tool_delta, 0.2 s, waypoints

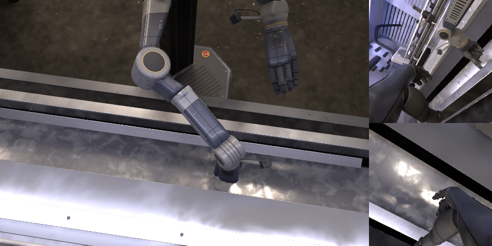R 180 1072 266, 26 77 58, -11 62 -78, 72, tips 15 -12 123, 15 105 124, 6 44 74, -10 40 66, -21 39 60. L 277 828 449, 36 87 -34, 14 31 94, 76, tips 15 -1 125, 21 -92 126, 4 -93 125, -12 -93 122, -27 -91 109. Camera 1988, 1 94 35, 100 -1 0

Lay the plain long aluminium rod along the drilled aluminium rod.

R500500500500498500483t500515502i500485502m500500500r500500500l500500500 L500489510500500500507t500504500i500496500m500497500r500496500l499494498
